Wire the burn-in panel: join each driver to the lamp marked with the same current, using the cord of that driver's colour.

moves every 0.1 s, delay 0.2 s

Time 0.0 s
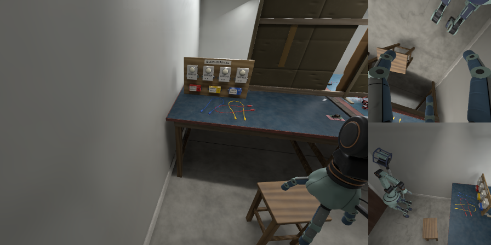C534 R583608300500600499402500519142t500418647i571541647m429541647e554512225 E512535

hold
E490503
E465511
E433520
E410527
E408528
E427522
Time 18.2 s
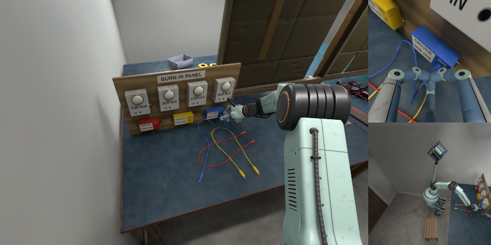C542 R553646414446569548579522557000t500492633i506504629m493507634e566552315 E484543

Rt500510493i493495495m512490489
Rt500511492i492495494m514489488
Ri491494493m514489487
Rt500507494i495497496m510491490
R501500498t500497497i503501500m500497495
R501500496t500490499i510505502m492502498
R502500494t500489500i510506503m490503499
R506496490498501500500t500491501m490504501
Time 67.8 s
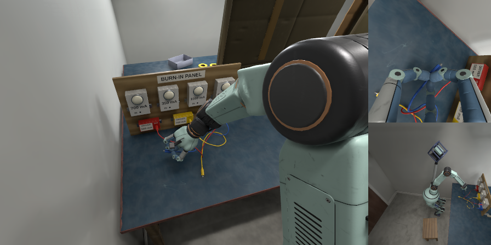C542 R489634349446584506485483597001t500493633i506504629m492508633e540522284 E484543

R500485533491541512500t500511492i492494494m513489489
R499484536490541514500t500512491i491494493m514489487
R498485538492536514500
R497487539494531513500
R496490536497522510500
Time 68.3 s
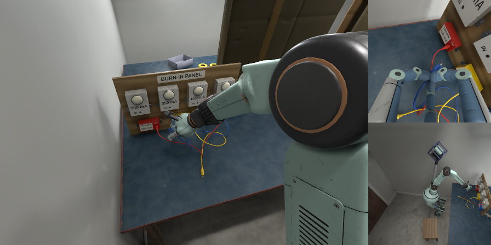C542 R489624370446576537565510575001t500493633i506504629m492507633e540521283 E484543

R495494530500513507500
R495497521
R496498513502501501500t500511492i493495494m512490489
R498500507t500509494i495496496m510491491
R499500504
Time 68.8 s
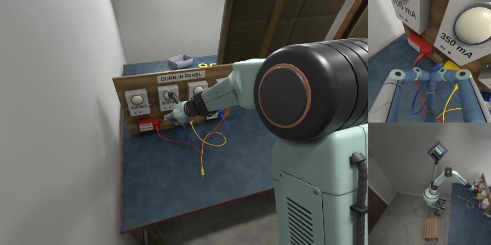C542 R487620386449571549582522553001t500493633i506505629m492508633e538524288 E484543

R499500502
R499500501
hold
hold
R500498504500497501500
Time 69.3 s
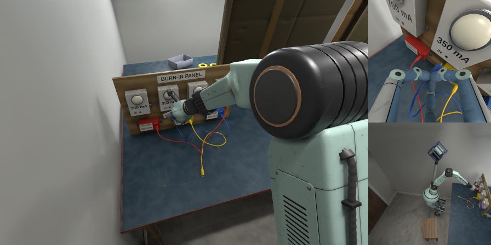C542 R486620389449570550582522553001t500493633i506505630m492508633e538526290 E484543

R499497507500495501500
R499498508500495500500
R499498508500496500500
R499499507500498500500
R499500506
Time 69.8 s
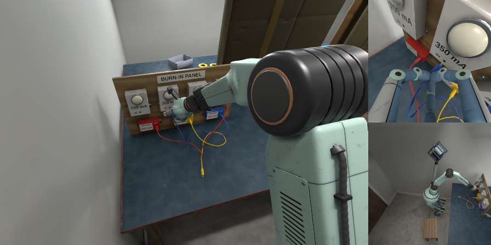C542 R485619391445570547578522558001t500493633i506505630m492508633e538527292 E484543

R498500505
R498499506
R498500507t500510493i494495495m511491490
R498500508t500511492i493495494m513490489
R498500509t500512491i492494493m514489487
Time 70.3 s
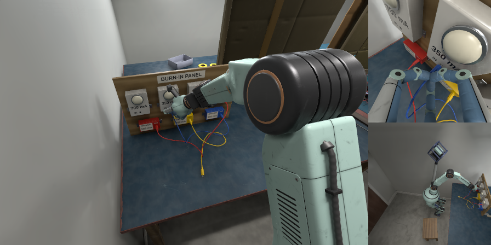C542 R485619394445570546577522559001t500493633i506505629m492507633e538529294 E484543

R498501509i491494493
R498500507501500500500m515489487
R498500507
hold
hold
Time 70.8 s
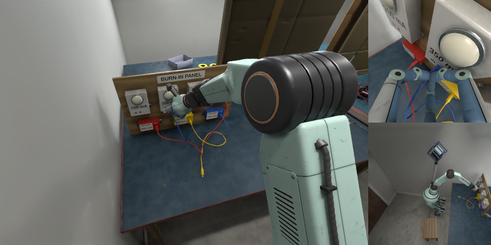C542 R484619396445570546577522560001t500493633i505504629m491507633e537530296 E484543

R499501502
R501501498
R501501497
Rt500511492i493495494m513490489
Rt500512491i492494493m514489487
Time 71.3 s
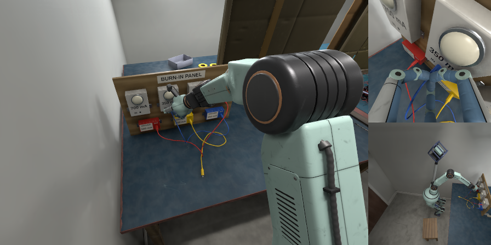C543 R485619395445569546577522559001t500493633i505505630m492507634e538529295 E484543

Ri491493492
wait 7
Rt500511491i492494493m513489487
R500500498t500503495i499498497m505494492
R501500496t500492498i507503501m496499497
R502499493t500488499i511505503m491502499
R508494486499501500500t500487501m490502500
R514491478499499498500t500493501
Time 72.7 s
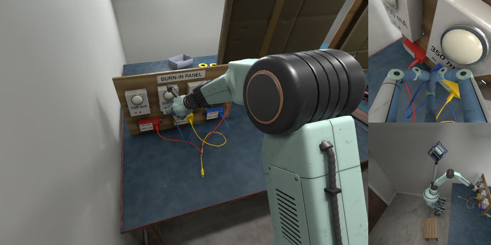C543 R485620394445569546577522560004t500490631i508505629m492507631e538529294 E484543

R521495471502490492500m497501501
R524502468505479486500
R523508471508470483500t500501500
R520512477511464482500
R517514481511460482500
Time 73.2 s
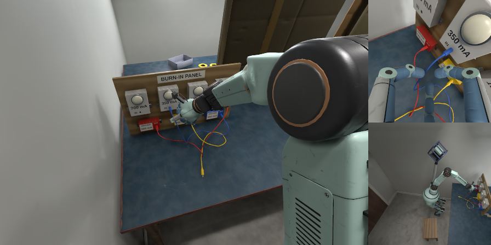C542 R495618380446575539565508575023t500480632i516510633m483509633e541522286 E484543

R515514483511459483500
R514514485510458485500
R513514487509458487500
R512514488508457488500
R512514488508457489500
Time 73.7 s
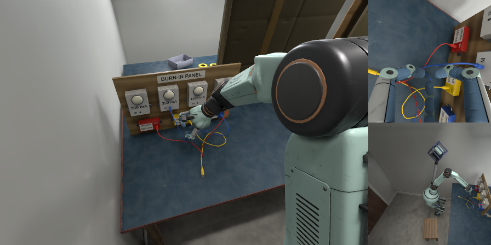C542 R504625369450585515493478597022t500481632i517510633m483509633e544523288 E484543

R511514488506457491500
R511515488505456492500
R511515488503456494500
R511515487502456495500
R512517486500455496500
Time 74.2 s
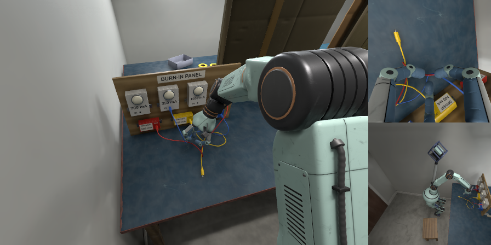C542 R511634362463592489421475556022t500481632i517510633m483509633e543529295 E484543

R512518486497456497500
R511519487495459498500
R510518488494464498500
R509519489493469499500
R507518491493477500500
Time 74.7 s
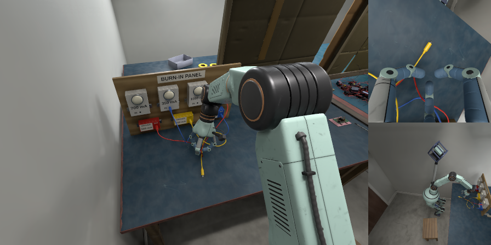C542 R518643354487593464404479481022t500481632i517510633m483509633e539537303 E484543

R505515494495487500500
R502512497497494499500
R500508499
R500504500
R500502500500500500500
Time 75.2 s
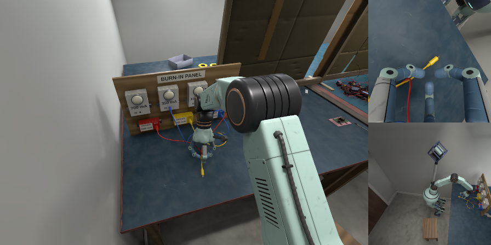C542 R521651350501589454414477455022t500481632i517510633m483509633e536545310 E484543

R500501500
hold
hold
R501506493
R502513485
R502518485
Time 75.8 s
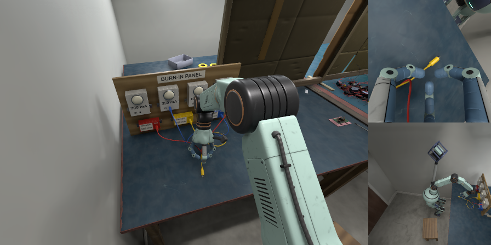C542 R521652350501589454414477455022t500481632i517510633m483509633e536546310 E484543

R501519489
R500516493
R500511497
R500506500499500500500
hold
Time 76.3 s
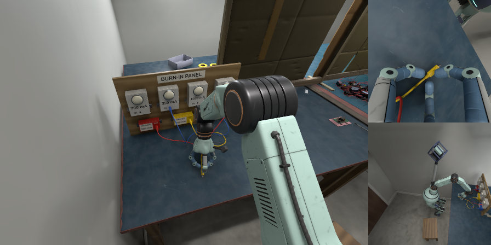C542 R522660344501588453414477455022t500481632i517510633m483509633e535546310 E484543

hold
hold
R500501500t500505500i496497500m505498500
R500502500
R500503500i496497500m505498500
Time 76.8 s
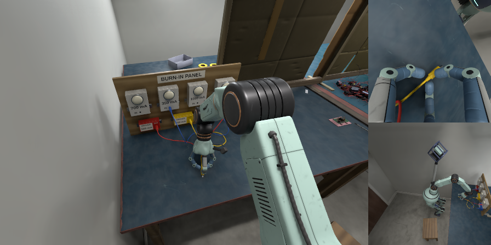C542 R522662344501588453414476455022t500481632i516510633m483509633e535548312 E484543

R500504500t500504500i496498500m505497500
R500505500t500504500i496498501m504497500
R500506500t500504500m500500499
Rt500504500m499500499
Rt500504500
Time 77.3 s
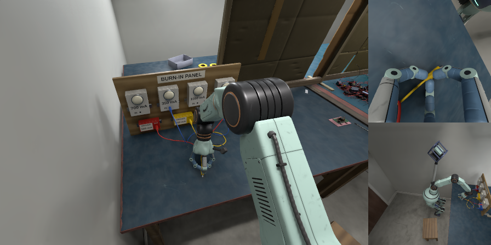C542 R522662344500588453414476455011t500488632i513508631m489507633e535548312 E484543

Rt500504500i500500502
Rt500503498i498498500m505497497
Rt500506494i493495496m511493492
R500505499t500510491i488492493m515491488
Ri489493495m514491489
hold
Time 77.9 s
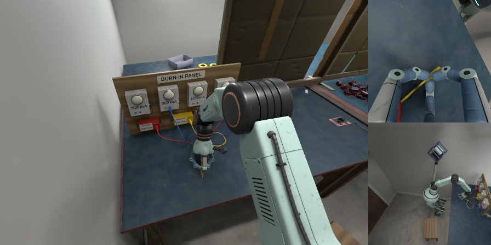C542 R522663344500588453414476455007t500492633i511507628m489507632e535548312 E484543

R500501498501500500500t500509494
R499488499502501501500
R497473500504505501500
R488463504508519502500t500507495i497497499m509493493
R478461507510534504500
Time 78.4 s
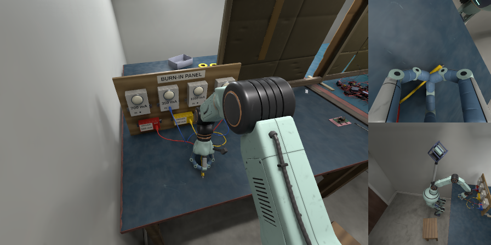C543 R522661344500589454414476455001t500493632i506504627m492507632e536546310 E484543

R472467510507542505500
R470475511503545506500t500508495i495497498m509492492
R470481512500546507500t500509494i494496497m511491491
R470484512497546508500t500511492i493495495m512491489
R471486511494545509500i492495494m513490488
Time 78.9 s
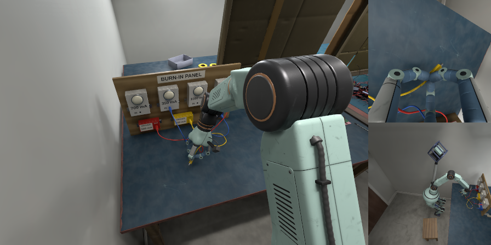C542 R509643348472593475404474510001t500492632i506504628m492507632e539531297 E484543

R471487510491545509500t500512492
R472488510489545510500
R472488510488544511500
R471488510487543512500i492494494m513489488
R470488510486542513500
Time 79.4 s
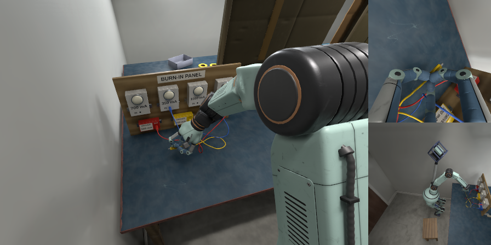C542 R492635355447585500450469581001t500493633i506504628m492508633e540526290 E484543

R470487510484541515500m514489488
R468487511483540516500
R466486512482539517500i491494493
R464485514482538518500t500512491
R464485518483536518500m514489487
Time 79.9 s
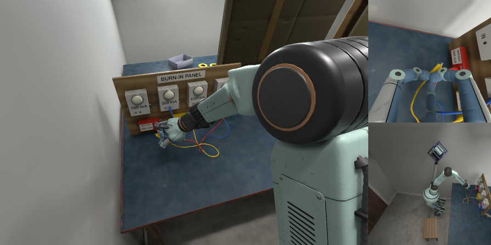C542 R475628361437574524530495595001t500493633i506504629m492508633e537523286 E484543

R465487521484531518500
R470489524489522515500
R477492525495515510500
R486496521499508505500
R493499514501502502500
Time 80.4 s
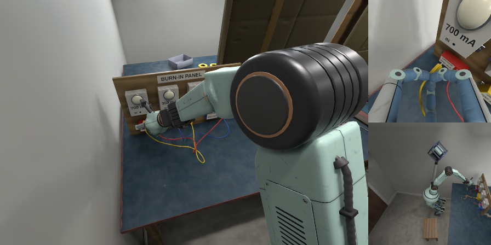C542 R457621372436564542574537557001t500493633i506505629m493508633e530526287 E484543

R497500508t500510492i493495495m512490489
R499499505t500509493i495496496m510491491
R499499503501500501500
hold
hold
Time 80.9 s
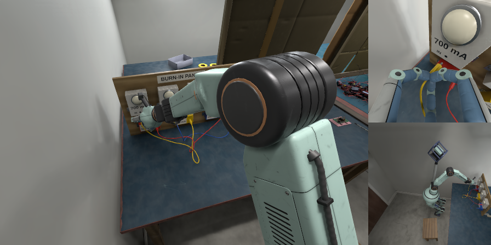C542 R453619379436562546576540552001t500493633i506505629m493508633e528529290 E484543

hold
R499499503499498500500
R498499507498496499500
R499499509498496499500
R499499508499497500500
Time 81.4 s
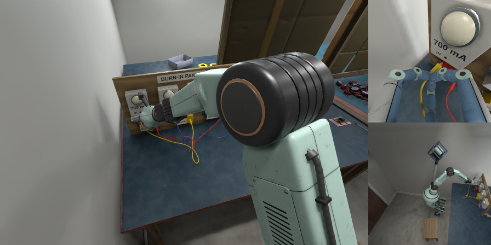C542 R452619380435561545575541552001t500493633i506505629m493508633e528529291 E484543

R499500506499498500500
R498500506t500509494
R498500506
R498499506
R498500507t500510493i493495496m511490490
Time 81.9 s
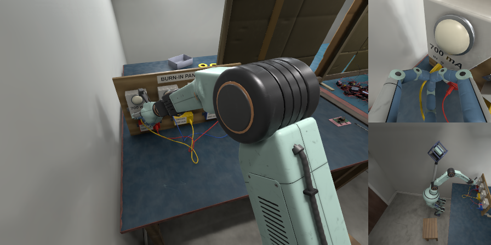C542 R452619384433563540572542555001t500493633i506505629m492508633e527532294 E484543

R498500509t500511492i492494494m513490488
R498500510t500512491i491494493m514489487
R498501511
R498502511
hold
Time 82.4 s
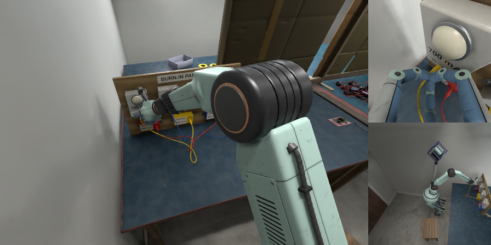C542 R451619386433563540572542555001t500492633i505504629m491506633e526533296 E484543

hold
hold
R500501502
R501501498
R501501497
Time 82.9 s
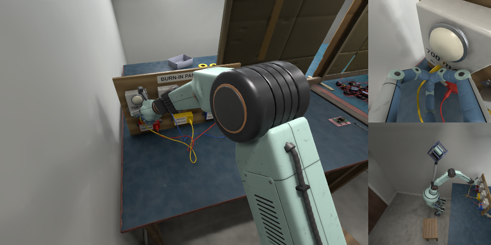C542 R451619387433563540572542555001t500492633i504504629m490506633e526534297 E484543

hold
Rt500509493i495496496m511491491
hold
Rt500510493m511491490
Rt500504495i499498498m506494493
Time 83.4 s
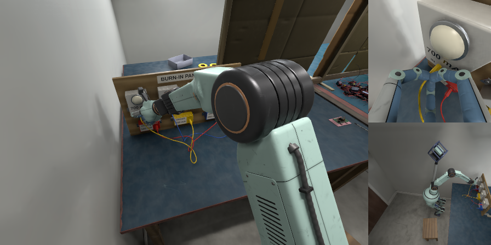C542 R451619386433563540572542555001t500493633i505505630m492507634e527533295 E484543

R500500498t500493498i508503501m496500497
R501500497t500485501i514506503m489504499
R502499494t500483502i513507503m487504500
R508496487499500499500t500489500
R514492479498500498500t500496499m495502501
R523486472497500499500t500500499m499501500
R530479468497500500500
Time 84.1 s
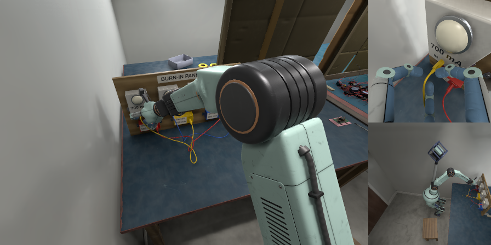C542 R454618381434564540573542554029t500476633i519511632m481511632e528531293 E484543

R536470471497499501500
R539464475497498501500
R540461480498498501500
R539459484499498502500
R538458486500498501500
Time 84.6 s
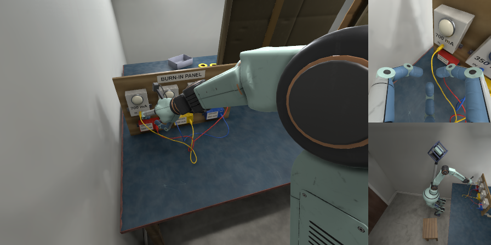C542 R474600365432564536571545554030t500477633i520512632m480512632e541516273 E484543

R538458488501499500500
R535460489501500499500
R532464490502501499500
R526471492502501499500
R521477493502501499500
